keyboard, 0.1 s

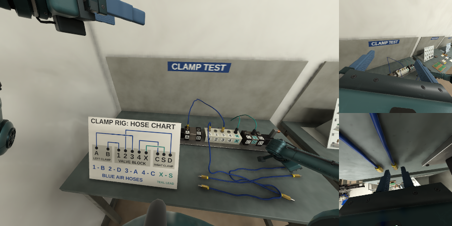R 608 548 311, 72 70 3, -6 2 100, 30. L -103 -24 317, 66 18 73, 74 3 -67, 110. Base. Camera 578, 0 58 81, 100 0 0

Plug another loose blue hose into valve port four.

R> f5
